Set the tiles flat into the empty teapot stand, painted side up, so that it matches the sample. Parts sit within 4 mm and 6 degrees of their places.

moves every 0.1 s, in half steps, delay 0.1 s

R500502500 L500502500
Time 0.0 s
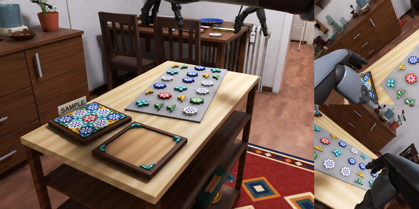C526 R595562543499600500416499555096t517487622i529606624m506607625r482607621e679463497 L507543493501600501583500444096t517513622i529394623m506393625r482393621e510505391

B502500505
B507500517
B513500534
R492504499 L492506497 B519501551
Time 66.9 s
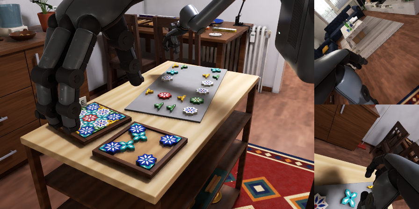C526 R520597595499600500451500587018t518522608i526570609m506544575r487540566e602500541 L482531324500600500565500576096t517513622i529394623m506393625r482393621e575483296

R504504501
hold
hold
hold
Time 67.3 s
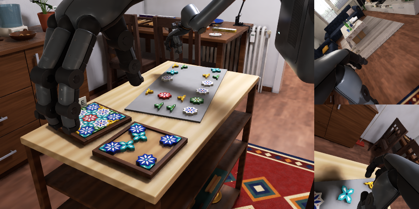C526 R521598596500600500451500587018t518522608i526570609m506544575r487540566e602500541 L482531324500600500565500576096t517513622i529394623m506393625r482393621e575483296

hold
Rt500497500i501504500
Rt500496500
R500504500
Ri500502500
R500506500i500501500
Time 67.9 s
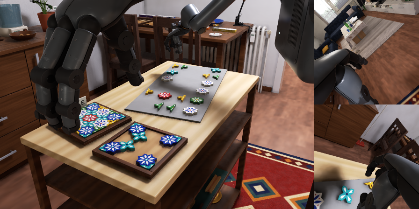C526 R521598596500600500451500587024t518518608i526574609m506544575r487540566e602501541 L482531323500600500565500576096t517513622i529394623m506393625r482393621e575483296

R500512498
R500522498
R498538500
R496550503500502500500
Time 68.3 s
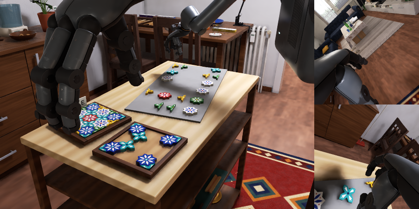C526 R521601595500600500451500587025t517518608i527575609m506544575r487540566e600503542 L482531323500600500565500576096t517513622i529394623m506393625r482393621e575483296

R498564500
R498570500
R498564498502500502500
R498548498
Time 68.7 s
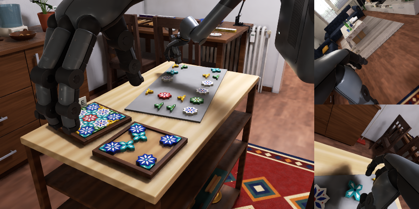C526 R520614595500600499452501588025t518518608i527575609m506544575r487540566e595511543 L482531324500600500565500576096t517513622i529394623m506393625r482393621e575483296

R500530500
R500518500
hold
R498504500
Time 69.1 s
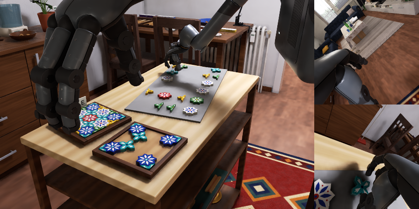C526 R520620595499600500452499588025t518518608i527575609m506544575r487540566e594515543 L482531323500600500565500576096t517513622i529394623m506393625r482393621e575483296

hold
hold
R500516498t500503500i500497500
R500526498498500500500t500505500i500495500
